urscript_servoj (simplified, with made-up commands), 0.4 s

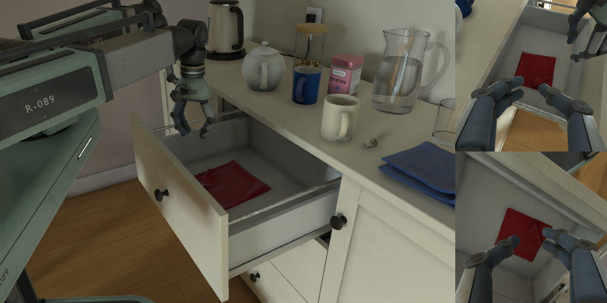R joints -54 93 158 1 -95 -97, 381 294 809, -3 -2 -100, -88 48 2, 34, tips 0 -26 146, 12 25 146, -12 25 146. L joints 63 96 26 38 -103 -12, 367 466 873, 47 -41 -78, -70 -71 -5, 21, tips 0 20 145, 12 -19 147, -12 -19 147. Torso joints 511. Camera 436 -549 1225, 3 87 -50, 100 -4 0
right: servoj([-0.9437, 1.6271, 0.158, 0.0130, -1.6602, -1.6964])
right: rq_move(187)
right: set_thumb([0.000, -0.026, 0.146])
right: set_index([0.012, 0.025, 0.146])
right: set_middle([-0.012, 0.025, 0.146])
left: servoj([1.0958, 1.6691, 0.026, 0.6682, -1.7960, -0.2152])
left: rq_move(212)
left: set_thumb([0.000, 0.020, 0.145])
left: set_index([0.012, -0.019, 0.147])
left: set_middle([-0.012, -0.019, 0.147])
set_torso([0.511])

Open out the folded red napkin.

right: servoj([-0.9548, 1.4484, 0.191, 0.0171, -1.4602, -1.8401])
right: set_index([0.012, 0.025, 0.147])
left: servoj([1.1506, 1.6072, 0.036, 0.7600, -1.8677, -0.4270])
left: rq_move(211)
left: set_thumb([0.000, 0.021, 0.146])
